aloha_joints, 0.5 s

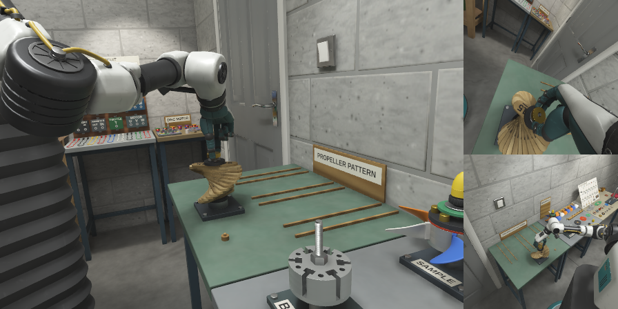R joints -8 49 116 60 -64 -18, 398 -338 155, -1 0 -100, 81 59 -1, 27, tips 15 26 124, 24 67 126, 6 68 126, -10 40 63, -21 39 57. Torso joints 460. Base. Camera -148 -867 322, 74 63 -22, 64 -77 -7
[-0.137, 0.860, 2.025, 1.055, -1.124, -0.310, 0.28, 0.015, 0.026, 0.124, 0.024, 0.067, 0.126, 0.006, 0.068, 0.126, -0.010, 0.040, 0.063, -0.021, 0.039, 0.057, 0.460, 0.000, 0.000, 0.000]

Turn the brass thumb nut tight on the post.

[-0.099, 0.344, 2.108, 0.029, -1.430, 0.543, 0.12, 0.016, 0.036, 0.121, 0.023, 0.060, 0.124, 0.006, 0.058, 0.123, -0.010, 0.041, 0.058, -0.021, 0.040, 0.053, 0.460, 0.000, 0.000, -0.001]
